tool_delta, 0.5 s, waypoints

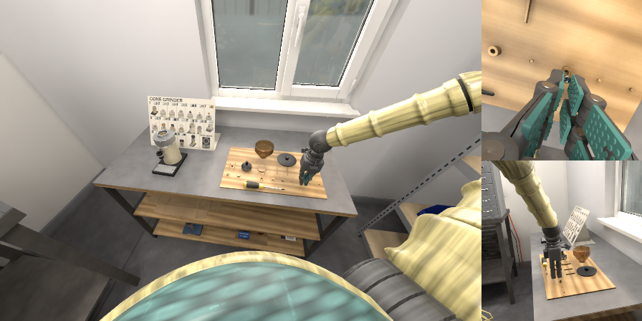R 303 608 487, -1 100 1, 99 1 -14, 8. Camera 666, 0 70 71, 100 0 0

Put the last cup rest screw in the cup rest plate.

R501500493500500500499
